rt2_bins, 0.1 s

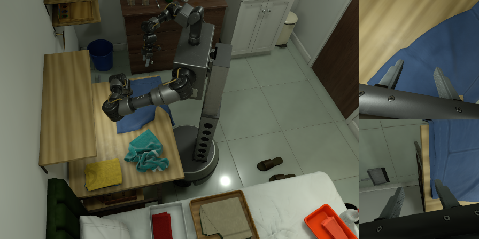R 425 -312 880, 15 16 -98, -52 85 6, 61. L 476 86 888, 20 -18 -96, -63 -78 2, 61. Base. Camera -39 1211 2429, 6 -56 -82, -98 -18 5

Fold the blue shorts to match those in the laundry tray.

0 128 128 128 128 128 128 114 128 128 128 128 128 128 112 130 128 139
